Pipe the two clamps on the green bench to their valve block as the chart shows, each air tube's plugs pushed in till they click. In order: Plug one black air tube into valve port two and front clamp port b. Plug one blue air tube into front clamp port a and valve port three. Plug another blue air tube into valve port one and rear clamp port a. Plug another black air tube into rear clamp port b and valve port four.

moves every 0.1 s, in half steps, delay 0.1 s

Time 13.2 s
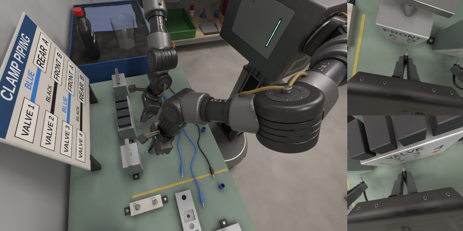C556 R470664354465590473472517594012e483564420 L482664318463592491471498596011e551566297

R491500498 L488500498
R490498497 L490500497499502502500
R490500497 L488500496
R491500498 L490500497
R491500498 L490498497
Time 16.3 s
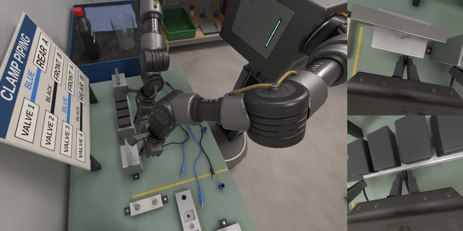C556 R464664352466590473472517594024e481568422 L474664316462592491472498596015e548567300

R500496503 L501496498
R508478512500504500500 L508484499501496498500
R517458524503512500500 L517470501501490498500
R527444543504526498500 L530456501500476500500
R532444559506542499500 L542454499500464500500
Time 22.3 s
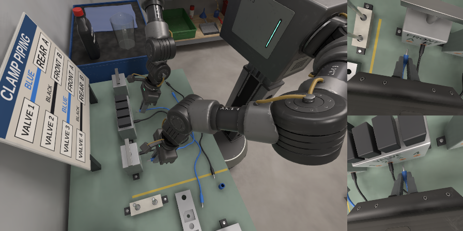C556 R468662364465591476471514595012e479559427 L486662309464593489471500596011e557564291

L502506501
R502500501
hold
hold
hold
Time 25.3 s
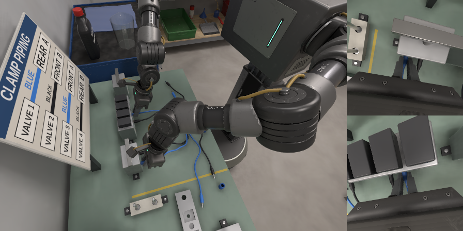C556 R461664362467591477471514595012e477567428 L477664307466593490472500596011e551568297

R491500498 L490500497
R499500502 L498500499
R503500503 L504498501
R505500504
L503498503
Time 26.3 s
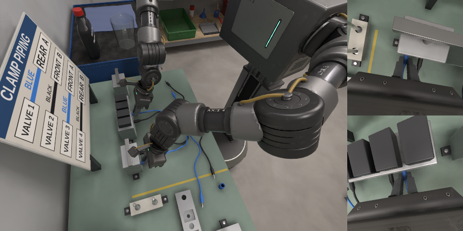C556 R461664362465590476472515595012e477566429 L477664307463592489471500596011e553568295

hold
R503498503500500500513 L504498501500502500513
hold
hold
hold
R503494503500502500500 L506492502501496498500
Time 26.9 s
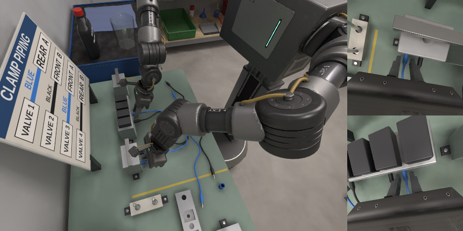C556 R461664362465590476472515595025e477566429 L478664307463592489472500596024e553567295

R515476510501508498500 L517472501501492498500
R526456522504518498500 L528454500500482500500
R537448530504532498500 L542446496497468500500
R543450533504542498500 L552450491497454500500
R543460535505548497500 L555458483500448500500
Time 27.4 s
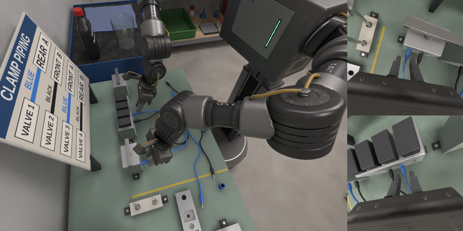C556 R467656366463591483487513598025e479559427 L484655307465592483457500590024e556560293

R545468537507550498500e530470463 L557466477500448500500
R549474538507552498500e539456459 L560474474498448499500
R554478539507550498500e545448457 L564480472498448499500
R555482540505550497500e546452460 L567486472500446500500
R560490541505550497500e543462463 L568492470500446500500
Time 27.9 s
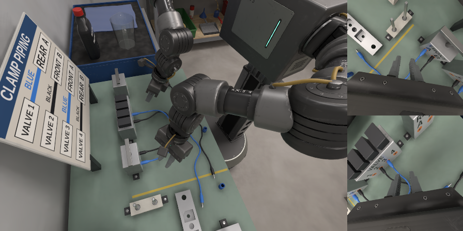C556 R477649374462592501525509596025e485551420 L498648301474592470425500566024e559556291

R560496541505550497500e539472468 L565496468498448499500e507480498
R558502542505552497500e534482471 L565502468498448499500e505474504
R558504542505552497500e522496479 L564508469498448499500e504482501
R560510541507550495500e511512483 L564512469498448499500e506486499
R559516538507550495500e510514485 L564518469498448499500e505494497
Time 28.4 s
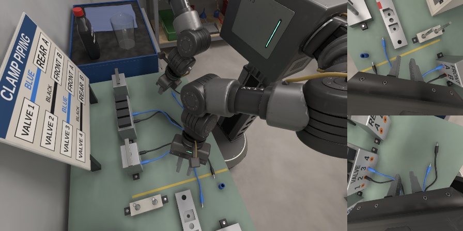C556 R492648385468593520563505577025e494545413 L514648293490592462403500526024e562552290

R558524537505548497500e512512482 L562522468500448500500e509504492
R555532534505544497500e507522485 L560532471500452500500
R545536527504534498500 L549536475500462500500
R532540518503520497500 L534540484
R517534511501508498500 L518532491500492500500
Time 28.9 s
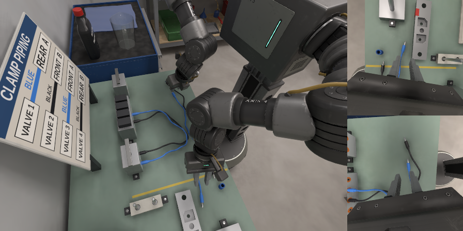C556 R507655393482592534589500546025e495552409 L529655285507592461401500483024e565556286

L507520498
L500506500
hold
L502498501
R500500500
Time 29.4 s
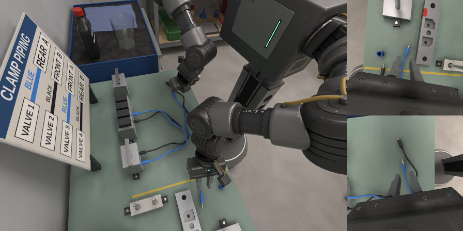C556 R508659394483592535589500545025e495554409 L531659285507592461402500481024e565558286

hold
L498500499
R499500502 L497498500
hold
hold
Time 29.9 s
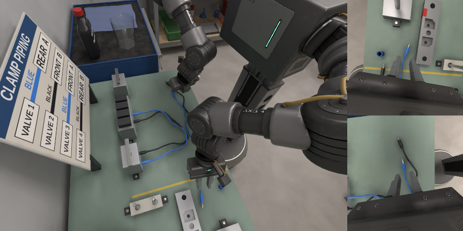C556 R508659394483592535589500545025e494554409 L531658285507592461402500482024e565558286

hold
R495518506500502500500 L499518492498508499500
R489534514500506500500 L500534482498514499500
R485548519499506502500 L502550473500518500500
R485550519499506502500 L500552472500518500500
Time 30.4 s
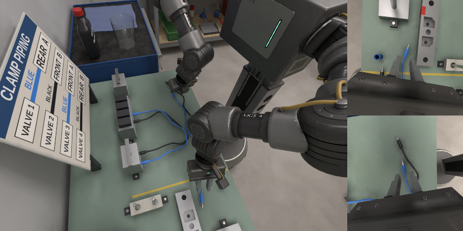C556 R506663396484592535590500543025e493557409 L530663282505591460401500488024e565560286

R489546517 L501546477500514500500
R491534514500502500500 L501534486
R495522509 L502522491e510528490
R499514504500500500476 L502512494499500502476e510526490
R499506502
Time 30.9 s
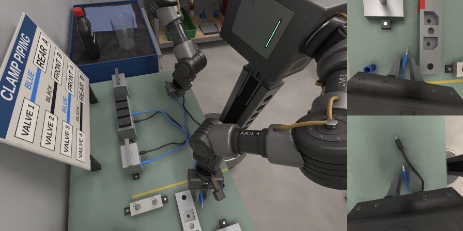C556 R504672399484592535591500541025e490565411 L530672278502591460400500495024e567568283

L500502500500500500500
L500500500
hold
L499500502
hold
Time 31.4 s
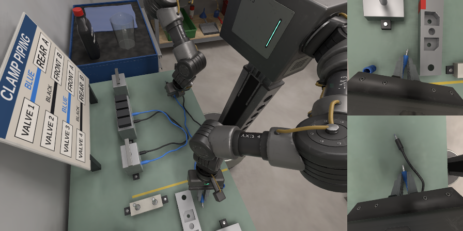C556 R504673400484592535591500541012e490566411 L531672278502591459400500495011e568569282

hold
hold
R497480500 L494476501
R493460499 L489448504
R487438497e496444515 L477416512
R482426500500496500500e498432519 L470402524500504500500
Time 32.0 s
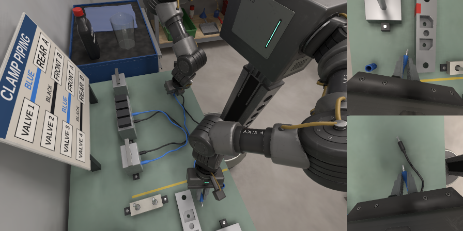C556 R503666399484592535591500541012e490560412 L528664278502591460400500495011e568564283

R474418500500480500500e501424521 L457398540502518501500
R469422500500466500500e505424522 L450410552502530501500
R464428499500456500500e507428523 L445428561503540503500
R458432497500452500500e504430529 L441440568503546503500
R453438500500448500500e501436537 L439452574502548504500
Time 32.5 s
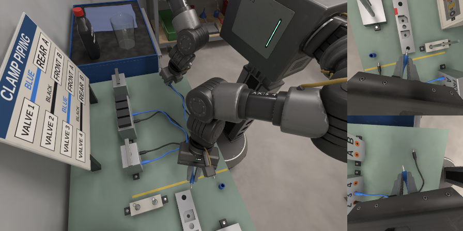C556 R496649399476592530579500562012e490545417 L518644290492592462402499517011e566551287

R448446501499448502500 L437464580502546504500
R439456505499450502500 L434472583503546503500
R434466505499450502500 L435482586503548503500e469486532
R427482507500448500500 L435492589505548504500e468492533
R427498505498448499500 L435502589503548505500e466502532
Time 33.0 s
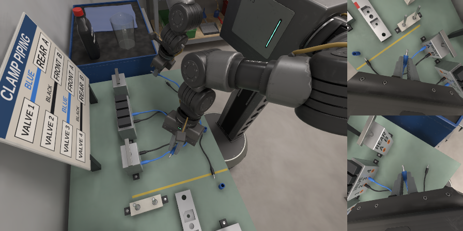C556 R481637400465592516544501590012e489532428 L502637310475592470417496555011e560545294

R429518504498450499500e450526565 L435512589503548505500e465514531
R435532504499450502500e444544565 L438520586503546505500
R442548502499448502500e440566567 L439532584505546504500
R452556499499448502500e447572562 L441542578505546504500
R460564498499450502500e449584562 L443556572503548503500
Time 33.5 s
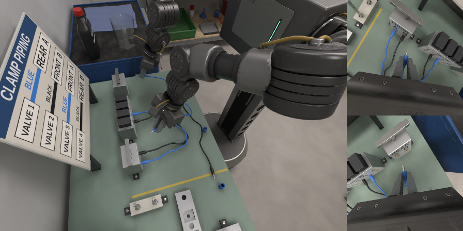C556 R464646401463593497497502600012e474543447 L485643334463592487449491586011e549551304

R468568497499454502500e459582557 L450568565502544504500
R477572497497466500500e471574538 L458580548502532504500
R483568496497478500500 L468582530502518504500
R488552496 L479568514
R494536498e492542506 L489550504502502501500
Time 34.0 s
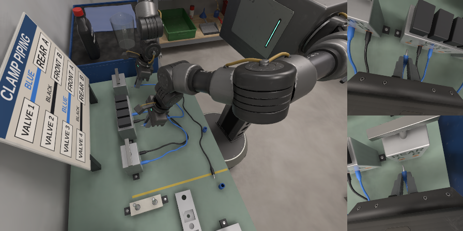C556 R458661400464592487472503596012e468557454 L475659345459591498471489595011e543563309

R498518499500500500500 L496526499
L501510498
hold
hold
hold
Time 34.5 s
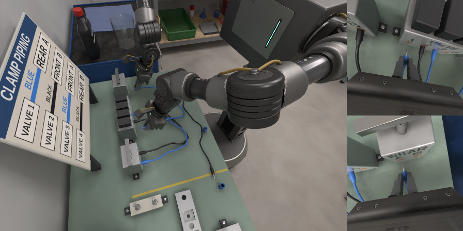C556 R457664400464592487472503596012e467562455 L475664345459591498471489595011e541568310

hold
hold
R501498498 L501500498
R503498497
hold
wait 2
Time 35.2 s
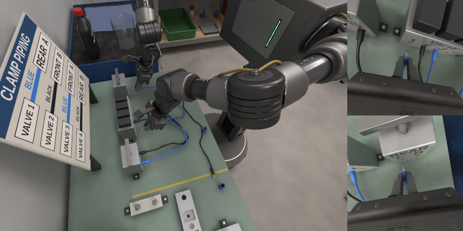C556 R457664399464592487472503596012e467562455 L475664345459591498471489595011e541568309

hold
R497500500 L497498500
R493500499 L493498499
R490500500 L491498498
R490500500 L488500498
R490500500 L488500498
R490500500 L488498498
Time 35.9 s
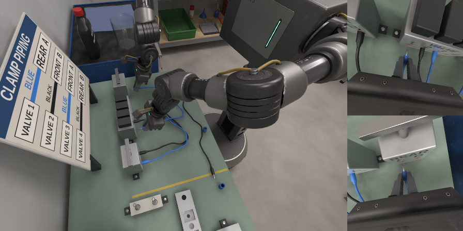C556 R456664399464592487472503596012e467562455 L473664345459591498471489595011e541569310

R488500498 L488498498
R490500497 L488498498
R490500497 L490500497
R490500497 L490500497
R488500498 L488500496
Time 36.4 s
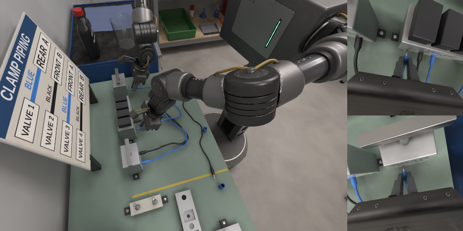C556 R453664399464592487471503596012e467563456 L470664344459591498471489595011e540569311

R488500498 L487500497
R486500499 L487500497
R483500496 L485500496499500502500
R483500496 L483500496
R484500497 L483500496
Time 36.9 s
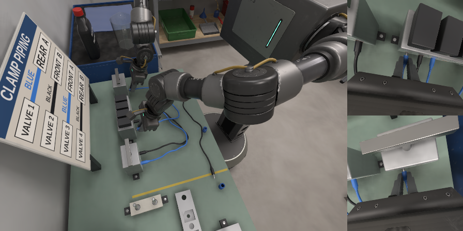C556 R451664398465593487471503596012e467563456 L468664343459591498471489595011e539570313

R480500496 L481500495
R475500495 L477500494
R474500494 L475500493
R471500494 L471500492
R474500494 L475500493
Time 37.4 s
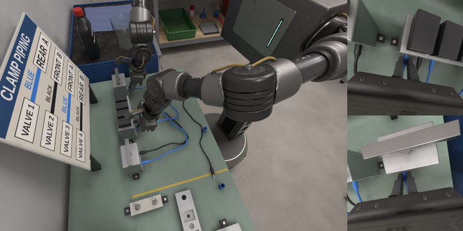C556 R450664398466593487471503596012e467564456 L467664343460592498471489595011e539570314

hold
L477500494
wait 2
R483500496 L483500496
R490500500 L491500498
R496500502 L497500500499500504500
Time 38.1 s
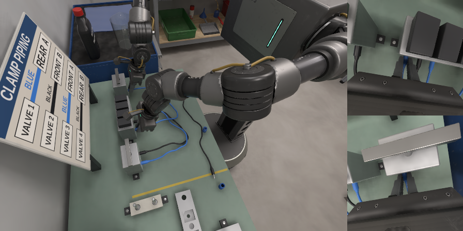C556 R450664398466593487471503596012e467564456 L466664343460592498471490595011e539570314

R502500504 L503500503
R503500503 L504500501
hold
hold
R503500503500500500513 L504500501500500500513
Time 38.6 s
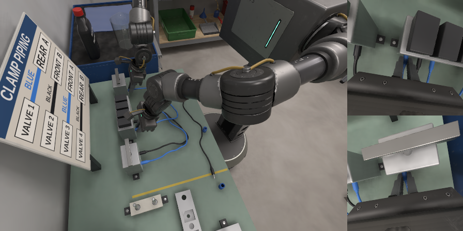C556 R450664398464592487471503596012e467563456 L466664343459591498472489595011e539570313

hold
hold
hold
R502496501 L504494498
R509482502501502498500 L515476497500496500500
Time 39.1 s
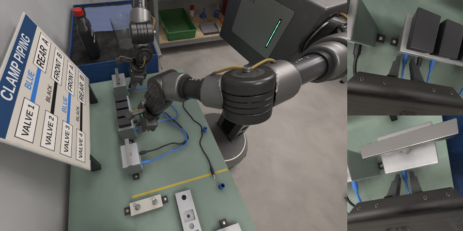C556 R450664398464592486471503596025e467564456 L467664343459591498472489595024e539570313

R518466507501508498500e505468494 L532456493498490499500e511460486
R531452513502520501500 L557444484498474499500e519444480
R543446517502534501500 L576444477498458496500
R550452518502542501500 L586452467498448496500
R552458519501546498500 L584462463497446495500
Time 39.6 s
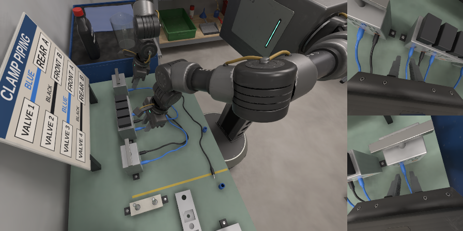C556 R457655401463592493487502599025e469555452 L479653339461591489453491588024e544558308

R555470522501546498500e522466454 L585476459497444495500
R558476521501544498500e530454447 L587484460497444495500
R563480521503544500500e531460443 L591488458497444495500e511464499
R566484520503544500500e533466444 L594492455497446495500e510460503
R568492522503546500500e536470444 L594496455497444495500e508458506
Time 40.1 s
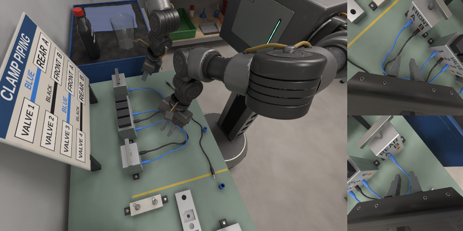C556 R470648405463593507522502598025e474547443 L498648330472592473421494560024e546553306

R566500523503544500500e532478448 L594502455497444495500e509466505
R566506520501544498500e535482448 L592506457497444495500e510480498
R566510520501544498500e531490453 L592512457497444495500e509484495
R566516520501544498500e524506458 L592516457497444495500e509488495
R564524519501544498500e513522465 L592520457497446495500e513498485
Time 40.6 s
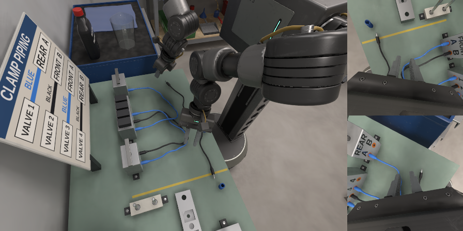C556 R488649411469592522560501580025e483542428 L524649318493592461401498513024e550545305

R557534516501538498500 L587528460498454496500e516516474
R550540512501532498500 L579536464498462496500e517530467
R534538509501518498500 L556540473500478497500
R519532505 L534536484498490499500
R506518502500502500500 L514522493
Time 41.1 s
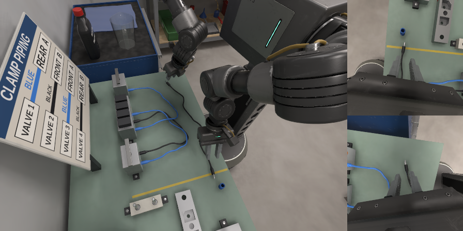C556 R500656414476592530578500562025e485549422 L541656309508591460402500482024e553549299

R502508501 L506508499
hold
hold
L500500500
R496508502 L498510496
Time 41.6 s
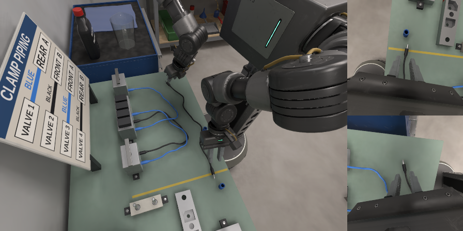C556 R500659414477592530579500562025e485552421 L543659308508591459402500481024e553552299

R491524508 L499526489
R487542513500502500500 L501540483
R486550514 L501550477
R486548514500502500500 L501548480
R490540512 L501540483
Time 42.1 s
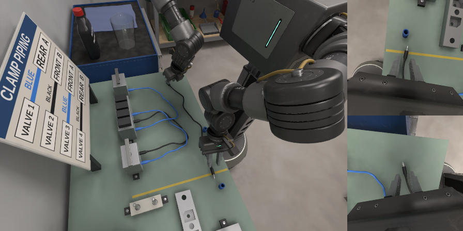C556 R498666416477592531579500561025e482558422 L543666305508591459402500481024e553558296

R492528509 L502526488
R498516506 L504516493
R499508504499500502476 L501508496500500500476
hold
hold
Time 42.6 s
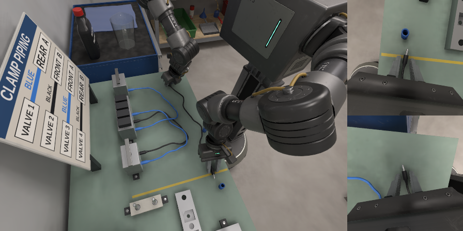C556 R497672418477592530580500561022e481564423 L543672302508591459402500481024e554564295

hold
hold
hold
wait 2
R496484499 L492476501
R491468498 L483450502e502452507
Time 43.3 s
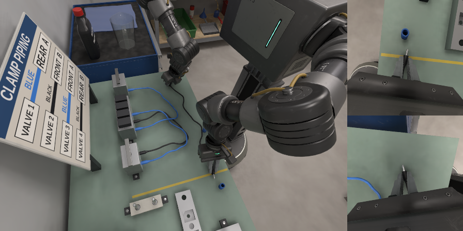C556 R497672418477592530580500561012e481564423 L543672302508591459402500481011e554564295

R485448496 L468420510e500430516
R481438495 L458406520e497422526
R475430495500496500500 L442404536500504500500e488422540
R474434494501490498500 L435416545502512501500
R469436493500478500500 L429428555502526504500
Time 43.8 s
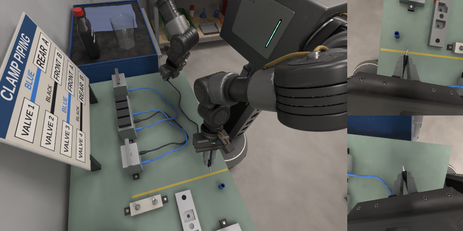C556 R493660417476592530579500561012e480553427 L535654306508591459402500482011e553548299

R467438493500468500500e507438526 L425442560503538505500
R465440492500462500500e507438529 L423454569505548507500
R462442490500460500500 L421460572505550507500
R456448490500460500500 L421470575504550508500
R451454491500460500500 L420478579504550508500
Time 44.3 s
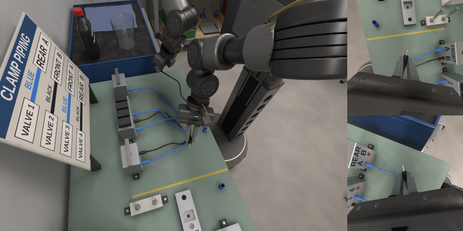C556 R484645415470592523560500580012e481538435 L516640322491592462401496514011e549537310

R444464493500460500500 L419486583505550507500e479494542
R439476492500458500500 L419492583505550507500e478498539
R438494491500458500500 L420500582505550507500e478508534
R438510491500458500500 L422506583505550509500e476518529
R444530490500460500500e465544546 L423516582505550509500e476526527
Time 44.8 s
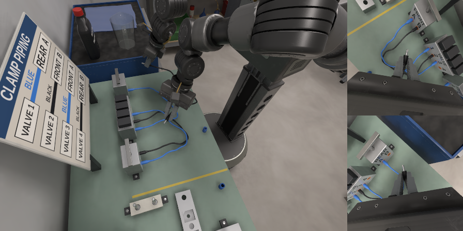C556 R470637413464593511528500596012e479532447 L496636342472592473416490554011e544536321

R451542491499460502500e460558545 L424524583506550508500e474532525
R461554491499458502500e462566544 L426534581505550507500
R468558492499458502500e465574543 L428542578505550507500
R475562493500458500500 L433556572506550508500
R478562492500462500500e474572541 L439566562506546508500
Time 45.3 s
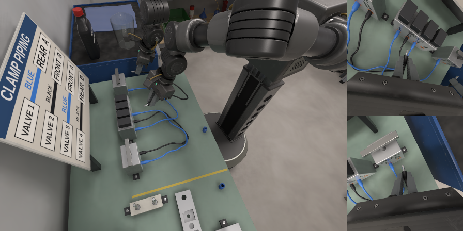C556 R458649411462593497490499599012e469549460 L476644365459591494451483586011e536548329

R482562493500472500500e479570535 L449578546505536507500
R487556494500482500500e485564524 L460580530502522504500e479582514
R491544495e492544509 L476568514e486576504
R497530497e496526502 L489550504e494560498
R500516500e499512502 L497526500e497528500
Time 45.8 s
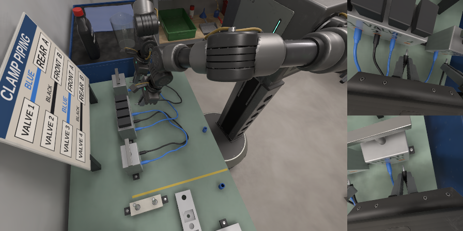C556 R454662410464593490472499596012e466561464 L466661374456590506472480594011e531563332

Re500500500 L500510500
hold
R501498498 L501500498
R501500498 L501500498
hold
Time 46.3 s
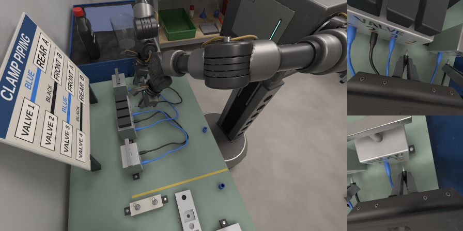C556 R454664410464593490472499596012e466563464 L465664374456589506471480594011e531567332

L500500500
hold
hold
hold
hold
